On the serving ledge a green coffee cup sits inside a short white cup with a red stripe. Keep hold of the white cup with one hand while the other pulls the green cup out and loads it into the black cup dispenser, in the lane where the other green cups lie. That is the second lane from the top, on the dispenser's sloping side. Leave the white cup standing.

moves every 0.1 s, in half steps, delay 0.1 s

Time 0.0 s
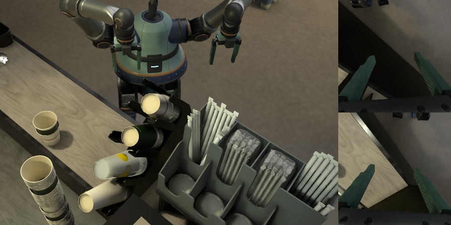C551 R472739495500600500599499517080e418698538 L566739509500600500598500517080e591701573

hold
R500494500 L500494500
R500480500e500482500 L500480500e500482500
R500464500e500464500 L500464500e500464500
R500456500e500456500 L500456500e500456500
R500456500e500458500 L500458500e500458500
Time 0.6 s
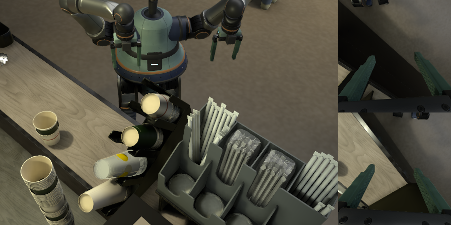C551 R472732495500600500599499517080e418692538 L566732509500600500598500517080e591695573

R500464500e498458501 L500464500e503458501
R500480500e497472499 L500478500e503472501
R500494500
hold
hold
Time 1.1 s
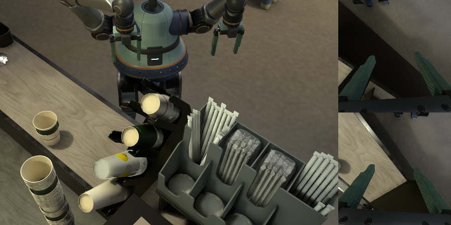C551 R472727495500600500599499517080e418687537 L566727509500600500598500517080e591689573

hold
R498500501500502500460 L498500501
R489504494500512500460e490506496 L488504498502496504500
R477510486498524501460e479514487 L476510495503492507500e505506485
R457520475498546501465e464524482 L453520492508486514500e509516470
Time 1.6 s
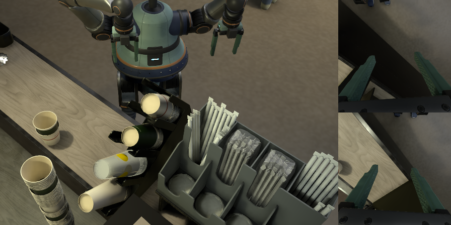C551 R470728494500600500600500508058e416688536 L564728509497600501598503520080e591689572

R442526466498564501500e456528484 L434530487510480519500e513524458
R434530463496572502500e457526490 L418538485513474525500e513530453
R432532462496576502500e458528494 L406542483512470529500e508526457
R431532460496578502500e461528495 L404542484513468531500e500520465
R431532460496578500500e463530494 L405540481515470531500e496514469
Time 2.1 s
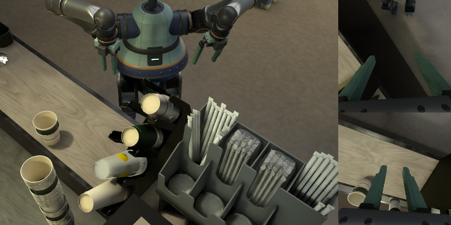C551 R452736484498600498584500445032e404695533 L542738505473596509587521544080e593696561

R429532461494578500500e463530494 L403540480515470531500e494514470
R431532460494576500500e465530493 L405540480512470529500e495514472
R432530462496576500500e469530494 L407538481512470529500e497516473
R431530460493578499500e472528496 L405540481513470531500e496518471
R431532460493578499500e474530496 L405540480513470531500e494520470
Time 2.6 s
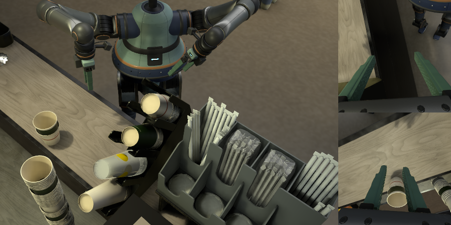C551 R433745473496600495526497404032e395704532 L516748500445583510564534569080e591700553

R431532460493578499500e477528497 L406540477513468531500e491520469
R431532460492576497500e479526496 L407538476512468529500
R431530460492576497500e480530493 L408538478512470529500
R432530462492576497500 L413534480512472528500
R437530464492570497500 L427530481510476524500
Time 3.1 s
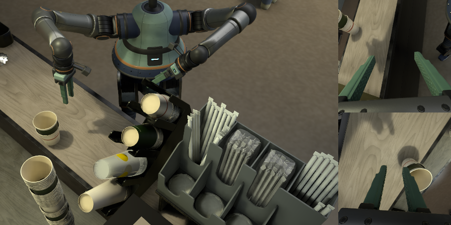C551 R416753464494600493462491408032e390710531 L493758495425566502535536587080e588704545

R453522472493552499500e490522491 L450520484508482518500
R469514483496534500500e492520492 L468514492505488511500
R485506491498518501500 L486506497
L496502500
hold
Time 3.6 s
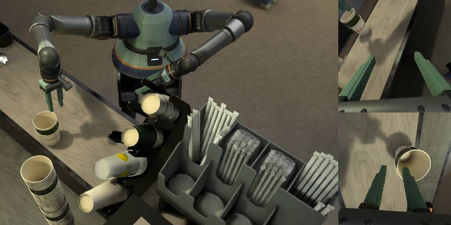C551 R407758459492599492432489428032e389715529 L483762493418558496520534592080e586709539

hold
R493510499
R486522497499498498500
R483536496
R482544494
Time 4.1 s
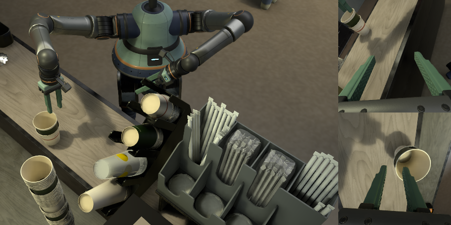C551 R405762458493599491433489427032e387717529 L483762493418558496520535592080e586709539

R487546495e484530498
R494544496
R498534496
R498522496
hold
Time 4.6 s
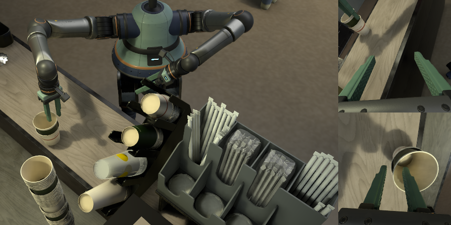C551 R403772457492599492433489427032e384722529 L483762493418558496520535592080e586709539

hold
R500500500
hold
R500500500498500501493
hold
R500500500500500500493
hold
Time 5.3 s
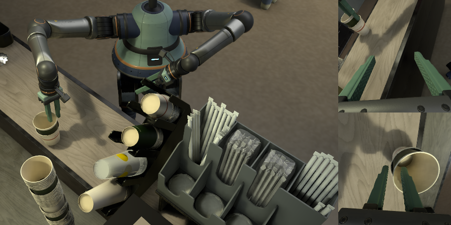C551 R403772457492599491433488427021e384723529 L483762493418558496520535592080e586709539

R500500500500500500493
hold
R500500500500500500495
hold
R500500500500500500497
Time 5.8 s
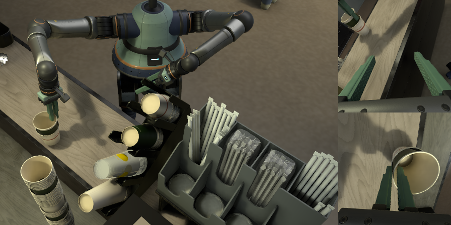C551 R403772457492599491433488427007e384723529 L483762493418558496520535592080e586709539

hold
hold
hold
R503490501500500500497 L490504498502496504500
R506480504 L475510493504492509500
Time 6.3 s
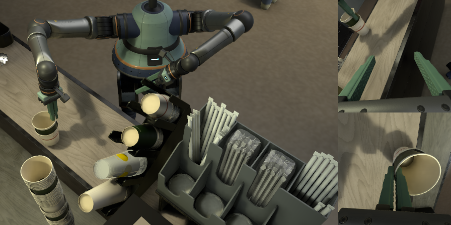C551 R403772457492599491433488427003e384722529 L483762493418557496520535592080e586709539

R514472513 L456520488506486515500
R525470524500500500504 L438526483509480520500
R539478536 L422532481513474525500
R548488543 L414536478514472529500
R554494546 L412536476513470531500
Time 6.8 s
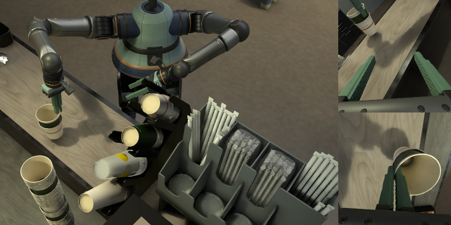C551 R410766463492599491433488427003e383720531 L467768489411543485498528596080e580722529

R554496546 L411536475513468531500
R553498547 L412538476514468529500
R553500547502500499500 L414538476514470529500
R552500545e506484504 L419536478512472528500
R548498541 L431530479510476524500e439620493
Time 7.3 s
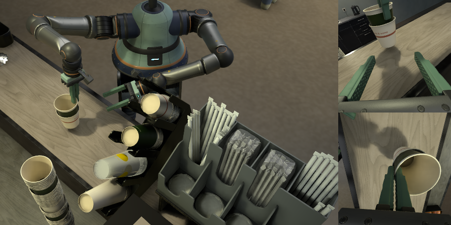C551 R424765476492599491433488427003e383719533 L444778482409522464466509593080e565750519

R535498531 L451520486508482518500e453592502
R522500521 L470514491505488511500
R510500509 L487506495
L496502500501498502500
hold
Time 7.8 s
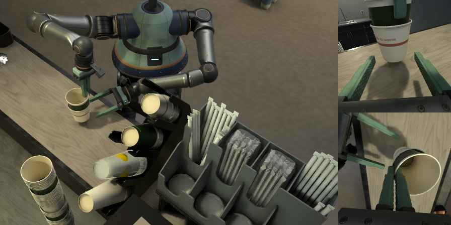C551 R431765481492599491433488427003e383717534 L434782479412514454454500589080e557763519

hold
R500500500 L489496494
L477492486
L461488480
L452484475
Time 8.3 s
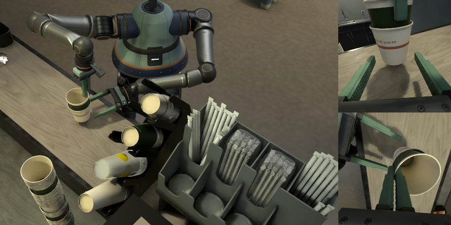C551 R431765481492599491433488427003e383717533 L431781478412514454454500589080e552762519

L447482472498500501500
L452484475
L464488481
L475490487
L486496493
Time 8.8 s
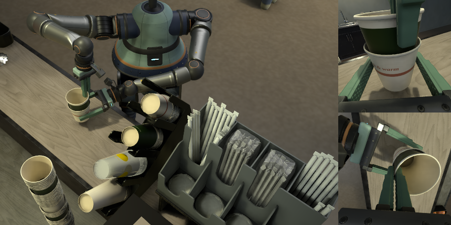C551 R431765481492599491433488427003e383717533 L419777471412513454454500589080e539759520

hold
L502500499
hold
hold
hold
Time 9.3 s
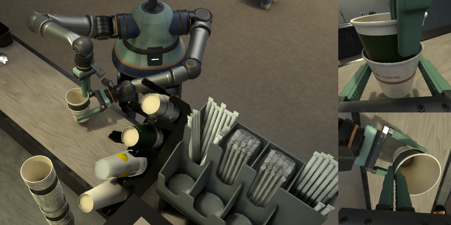C551 R431765481492599491433488427003e383717534 L418777471412513454454500589080e538759520

L500500500500500500497
hold
hold
L500500500500500500497
hold
L500500500500500500497
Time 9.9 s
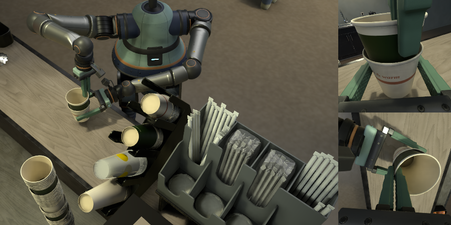C551 R431765481492599491433488427003e383717533 L418777471412513454454500589077e538759520

L500500500500500500497
L500500500500500500497
L500500500500500500497
L500500500500500500497
L500500500500500500497
